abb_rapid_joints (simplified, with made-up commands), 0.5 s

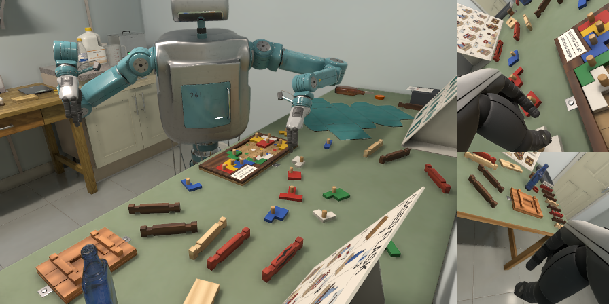R joints 7 57 49 133 73 -106 17, 380 -441 975, 0 0 -100, 100 0 0, 12, tips 15 28 125, 15 65 126, 7 43 74. L joints 63 71 -57 128 62 -59 27, 473 246 845, 0 0 -100, -86 51 0, 13, tips 15 -27 125, 15 -66 126, 6 -44 75. Torso joints 202. Base. Camera 1410 -153 1310, -89 17 -43, 20 98 -3
T_ROB_R: MoveAbsJ [7.3,57.5,48.7,132.6,73.2,-106.1,16.5], v10, fine, tool0;
T_ROB_R: g_MoveTo 11.8;
T_ROB_R: Set_thumb [14.8,27.5,124.7];
T_ROB_R: Set_index [15.3,65.3,125.7];
T_ROB_R: Set_middle [6.5,43.4,74.1];
T_ROB_L: MoveAbsJ [62.5,71.2,-57.0,128.2,61.5,-59.0,26.5], v10, fine, tool0;
T_ROB_L: g_MoveTo 12.5;
T_ROB_L: Set_thumb [14.9,-27.5,124.6];
T_ROB_L: Set_index [15.3,-66.2,125.9];
T_ROB_L: Set_middle [6.4,-43.8,74.5];
Set_torso [201.7];
Set_base [0.0,0.0,0.0];

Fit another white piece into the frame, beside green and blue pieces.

T_ROB_R: g_MoveTo 11.9;
T_ROB_R: Set_thumb [14.6,27.8,124.1];
T_ROB_R: Set_index [15.3,65.7,125.9];
T_ROB_R: Set_middle [6.5,43.3,74.1];
T_ROB_L: MoveAbsJ [60.6,73.4,-56.6,124.8,59.4,-56.8,28.9], v80, fine, tool0;
T_ROB_L: Set_thumb [15.0,-26.9,124.6];
T_ROB_L: Set_index [14.9,-66.7,125.9];
T_ROB_L: Set_middle [6.3,-43.9,74.2];
Set_base [-0.1,0.1,0.0];
